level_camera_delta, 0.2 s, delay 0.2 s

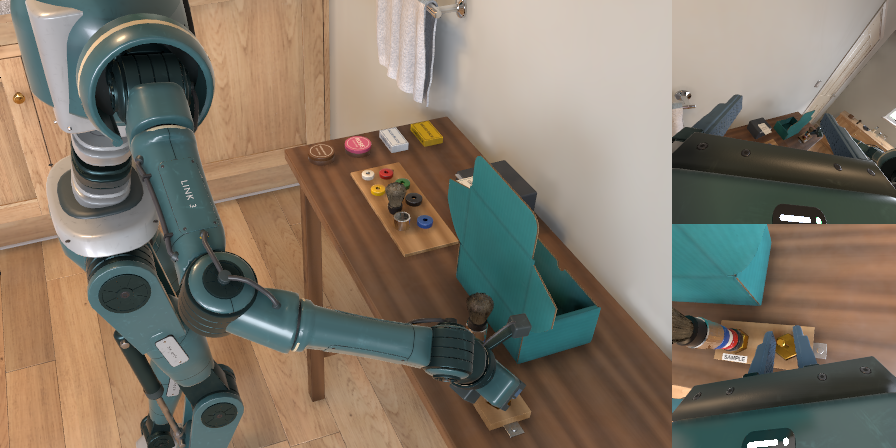R 244 916 761, 51 77 40, 60 1 -80, 26. L -106 442 1476, 89 7 -46, -43 -23 -87, 110. Base. Camera 962, 0 63 78, 100 1 0

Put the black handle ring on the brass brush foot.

R461484484500500500500 B500500500
